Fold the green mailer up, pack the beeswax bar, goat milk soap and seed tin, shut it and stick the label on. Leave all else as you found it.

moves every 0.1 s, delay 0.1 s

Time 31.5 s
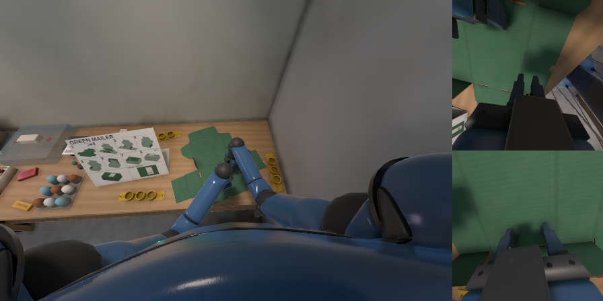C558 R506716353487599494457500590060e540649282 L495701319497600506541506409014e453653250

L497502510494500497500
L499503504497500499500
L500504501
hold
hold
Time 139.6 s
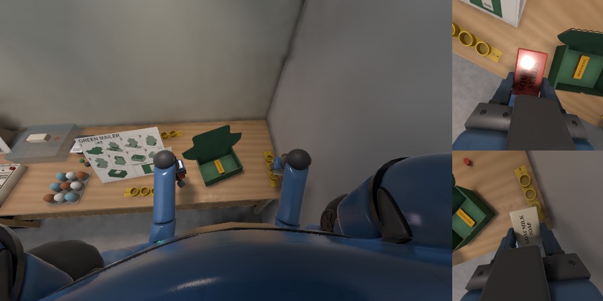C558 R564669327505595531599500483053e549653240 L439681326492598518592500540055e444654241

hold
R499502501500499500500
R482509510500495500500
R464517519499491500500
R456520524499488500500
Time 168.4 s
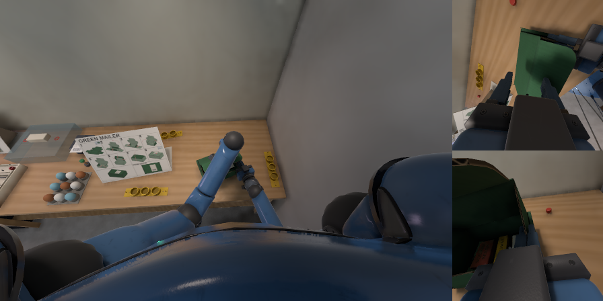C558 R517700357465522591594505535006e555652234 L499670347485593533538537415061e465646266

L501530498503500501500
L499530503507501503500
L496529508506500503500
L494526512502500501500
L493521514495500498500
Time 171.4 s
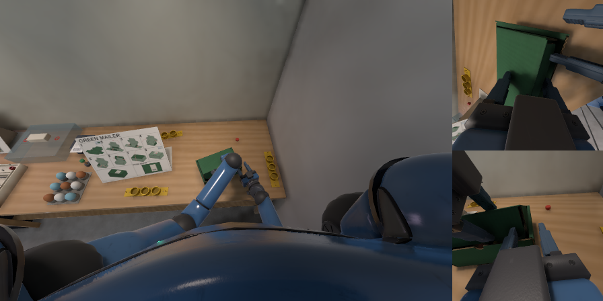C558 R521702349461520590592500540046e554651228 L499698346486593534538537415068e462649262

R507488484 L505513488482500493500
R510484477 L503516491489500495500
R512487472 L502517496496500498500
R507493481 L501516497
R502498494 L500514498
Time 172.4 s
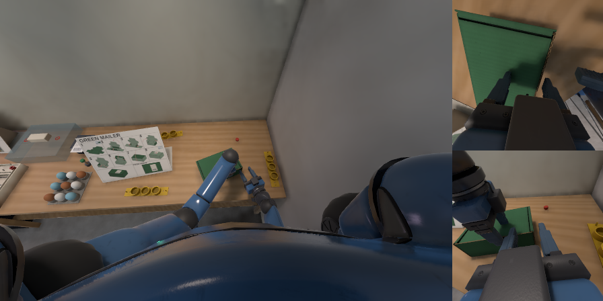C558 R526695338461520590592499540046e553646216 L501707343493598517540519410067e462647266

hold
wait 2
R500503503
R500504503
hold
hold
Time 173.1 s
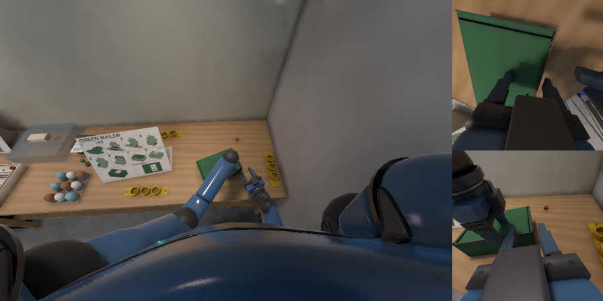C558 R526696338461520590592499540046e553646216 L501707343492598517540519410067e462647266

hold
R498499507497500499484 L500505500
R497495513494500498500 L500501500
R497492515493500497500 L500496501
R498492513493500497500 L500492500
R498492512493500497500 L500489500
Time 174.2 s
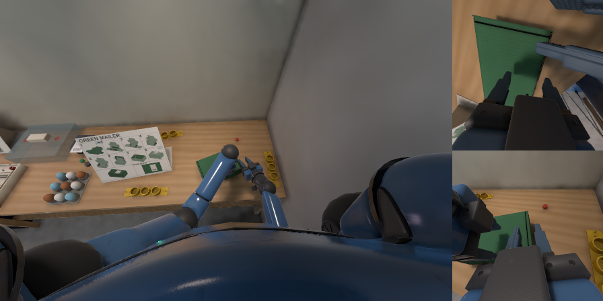C558 R523686351464544582591500541030e554650226 L501695342493599515540517410067e462647265

R495480530484500493500 L464482507505504500500
R495476533483500492500 L453484509506505499500
R494476534482500492500 L450484509506505500500
R494476534482501492500 L450483509507504500500
R495476533482500492500 L452483510507504500500
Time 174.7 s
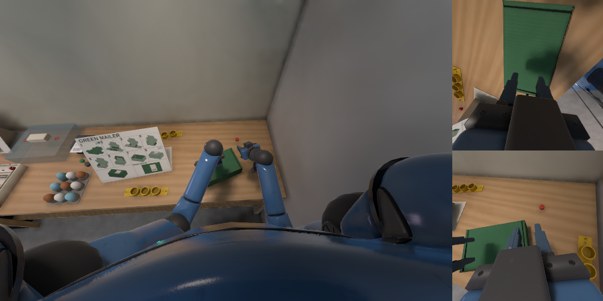C558 R521674369472571565592500540030e550654258 L480685346496597525533525409030e453651259

R496475532482500492500 L453483510507505500500
R496475532482500492500 L453483509507505500500
R495474532482500492500 L452483509507505500500
R495473532482500492500 L452484509507505501500
R494472531483500493500 L452483509507504500500
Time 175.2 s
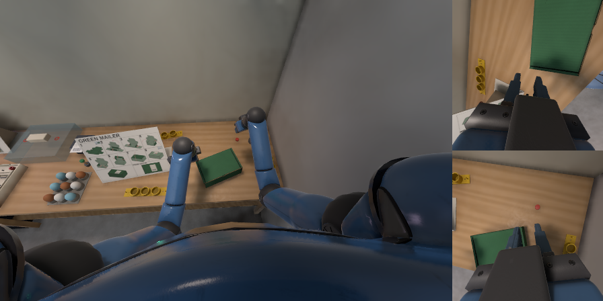C558 R518659387484591538592500540030e541640298 L453675351500593538525537410030e445652255

R495472531486500493500 L452483509507504500500
R495472532491500494500 L452482509507505500500
R496472531495500495500 L453483508507505500500
R497481520 L461486507506503500500
R499493507 L471489505504502500500
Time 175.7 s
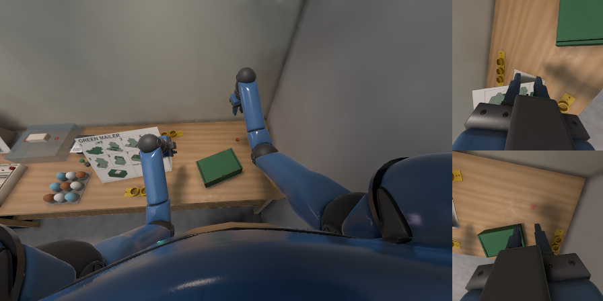C558 R516644404495598519592497540030e535619321 L427665356505587549517548414030e439651258

L476491504503502500500
L476491504503502501500
R501502500 L468488506505503500500
L458485508506504500500
L453484508507505500500
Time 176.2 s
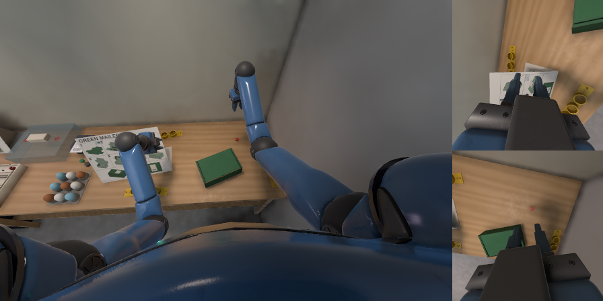C558 R516643404495598519592497540030e535619322 L411658359508583556513554417030e432649263

L452483508507505500500
L452482508507505500500
L452481508507504500500
L453481508507504500500
L453482508506505500500
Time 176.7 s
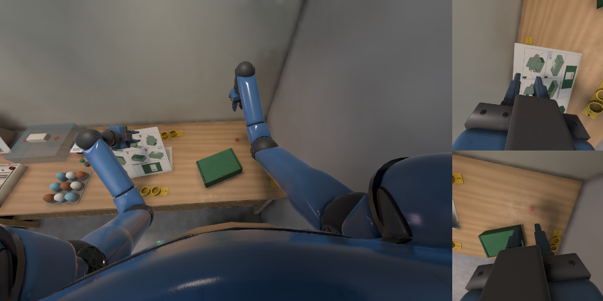C558 R516643404495598519592497540030e535619322 L385648364514575565506565424030e417643271

L453482509507505500500
L453482508507504499500
L468488505505503500500
L488496501
hold
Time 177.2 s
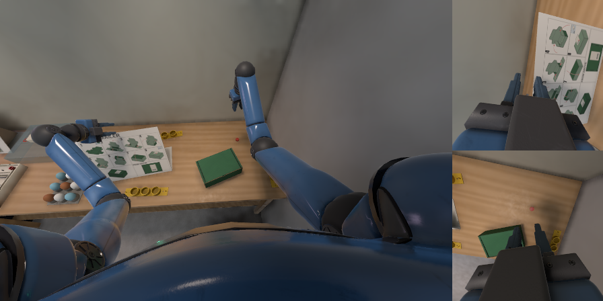C558 R516643404495598519592497540030e536619322 L364640368520567571500573431030e404634275

hold
hold
hold
R499500499
R499500498 L500502500
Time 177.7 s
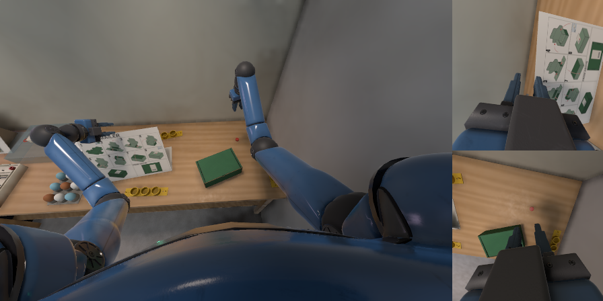C558 R516643404495598519592497540030e535619322 L364639368519567571500573431030e404635275

L501502500
R500500499
hold
hold
hold
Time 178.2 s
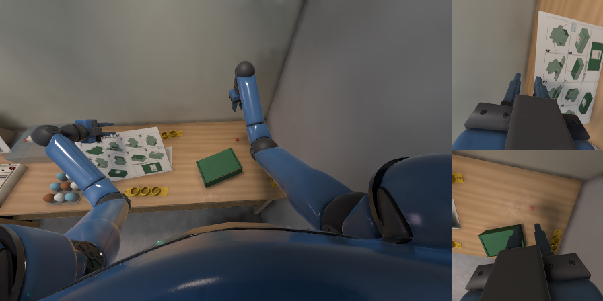C558 R516643404495598519592497540030e535619321 L364640368519568571500573431030e404635275

B501505500
B502513500
B503521501
B504529501
B505537501
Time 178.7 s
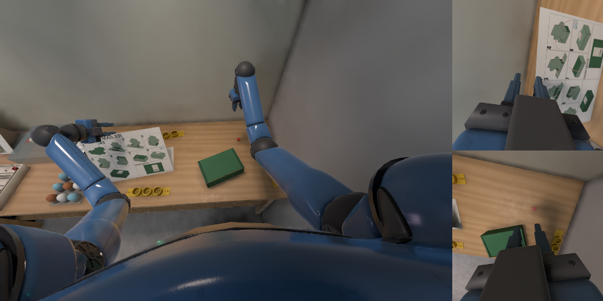C558 R515643404494598519592498540030e531619321 L363639368519568571500573431030e401635275

B506543501
B507549501
B508554501
B508557500
B509560501
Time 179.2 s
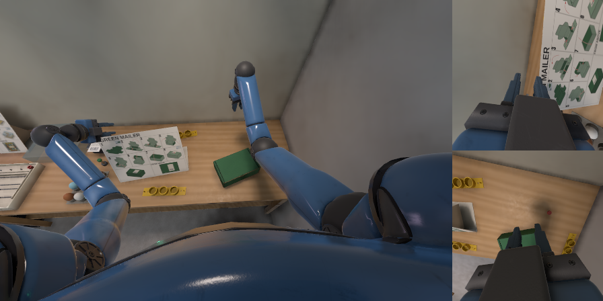C558 R516643404494598519592497540030e531619321 L364640368519568571500573431030e401635275

B509563501
B509564501
B509563501
B509562502
B508560501
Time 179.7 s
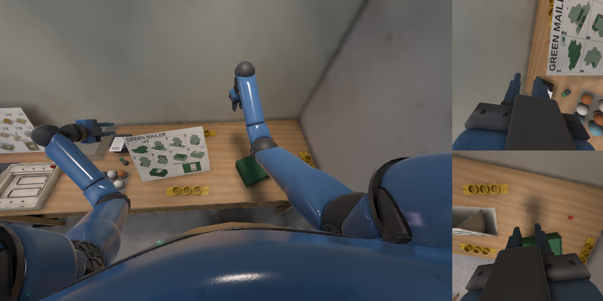C558 R516643404495598519592497540030e532619322 L364640368519567571500573431030e401635275

B508557501
B508552501
B507547501
B505541501
B505534501
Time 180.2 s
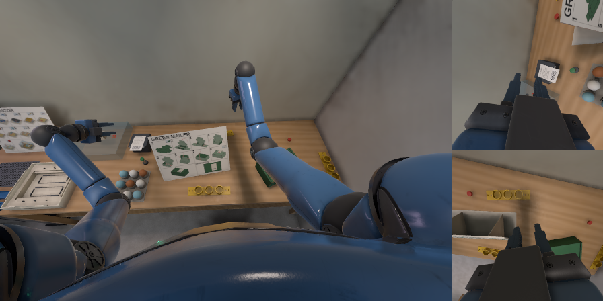C558 R516643404495598519592497540030e534619321 L364640368519567571500573431030e403635275

R503501499 B504526500
B503518500
B501511500
hold
hold
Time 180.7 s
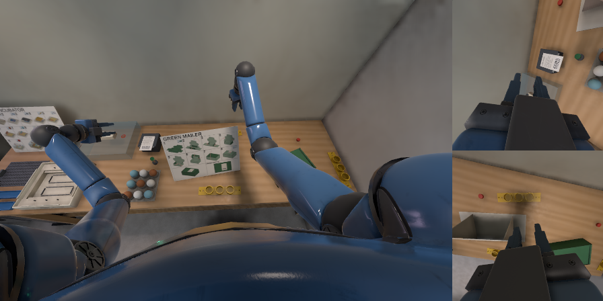C558 R516643404495598519592497540030e536619321 L364640368519567571500573431030e405635275

hold
hold
hold
hold
R499502500 L499503500
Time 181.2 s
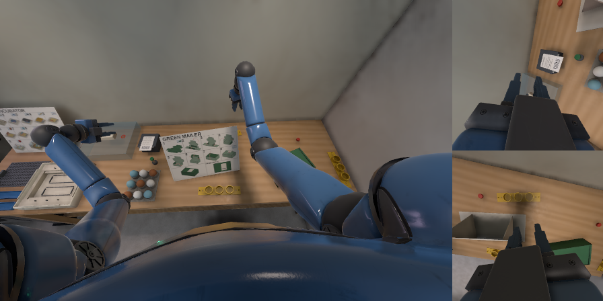C558 R516643404495598519592497540030e535619321 L364640368519568571500573431030e404635275

R500507500e500505501 L500507500e499506501
R501515499e500514501 L501514500e499514501
R501522500e500520500 L501521500e499520500
R500527501e500522500 L500526500e501522499
R500527500e500522499 L500528500e501522499
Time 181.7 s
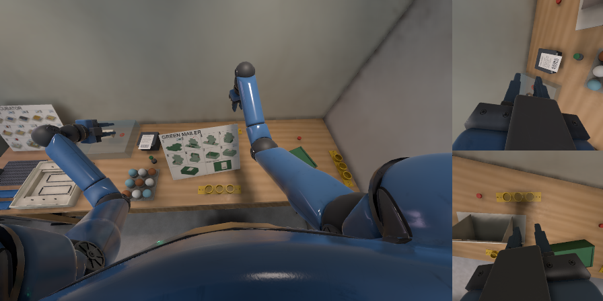C558 R516644404495598519592497540030e535621321 L364640368519568571500573431030e404636275

R500522499e500520500 L499523500e500520500
R500519500e500519501 L500520499e499519501
R500520500e500519501 L500520499e499520501
R500521500e500520501 L500520500e499520501
R500518500e500519502 L500517500e498519502
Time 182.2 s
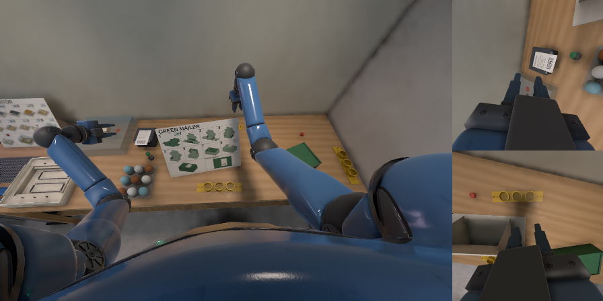C558 R516644404495598519592497540030e535621321 L364641368519567571500573431030e405636275

R500511500e500513502 L500511500e498513502
L500504500
hold
hold
hold
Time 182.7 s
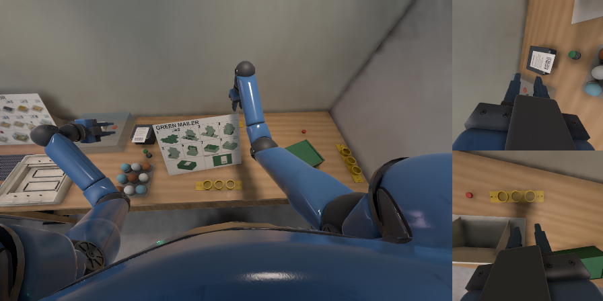C558 R516643404495598519592497540030e535619321 L364640368519567571500573431030e404635275

hold
L503524503
L505547507499500500500
L506556508499500499500
L506555507499500499500
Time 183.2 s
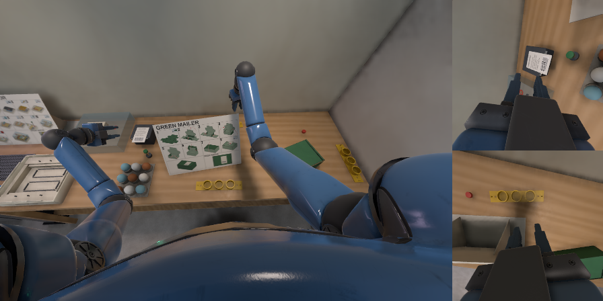C558 R516643404495598519592497540030e535619321 L365652370519568571500572431030e408637274

L506555507499500500500
L505551506499500500500
L503532504499500500500
hold
hold
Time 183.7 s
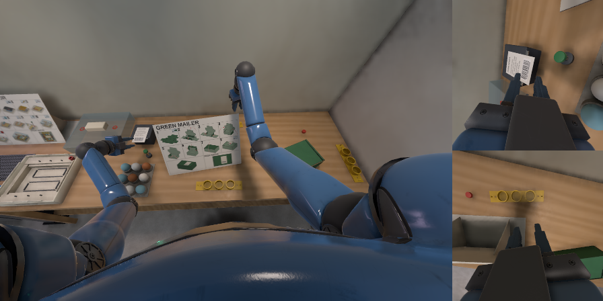C558 R516643404495598519592497540030e535619321 L368676373520569569501571429030e410638273

L501500499
L501502500
L502507507
L504513513500499500500
L506516516
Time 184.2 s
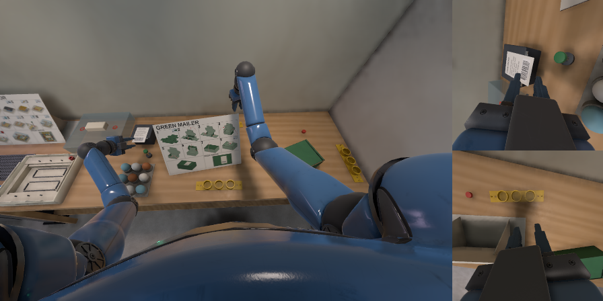C558 R516643404495598519592497540030e535619322 L368677375520569569501571429030e410638275

L506516515500499500500
L503510514
L500503511
L500498507
L500495505
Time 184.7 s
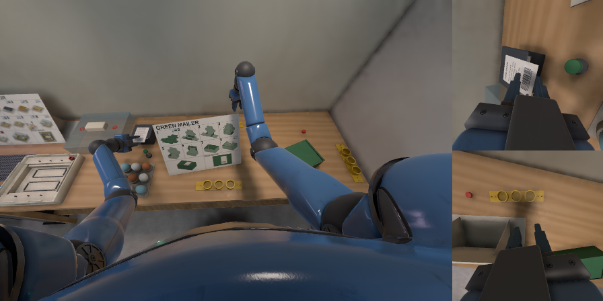C558 R516643404495598519592497540030e535619321 L370682382520569569502570429030e409635280

L500494504
L500495505
L500498506
L500500507
L499502506501499501469
